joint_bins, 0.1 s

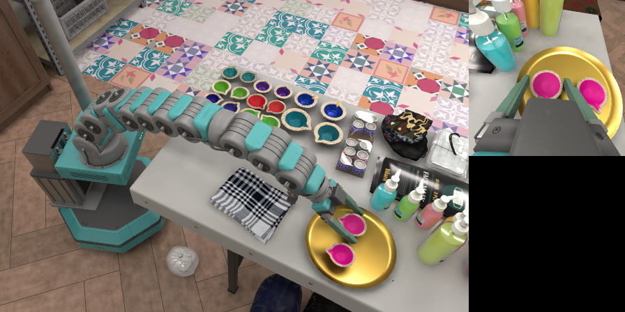R joints 13 19 6 5 2 17 -11, 889 -315 21, 73 -20 -65, -26 -96 0, 71. Torso joints 208. Camera 642 -753 856, -8 59 -80, 99 14 0

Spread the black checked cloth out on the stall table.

128 127 128 129 127 128 128 226 128
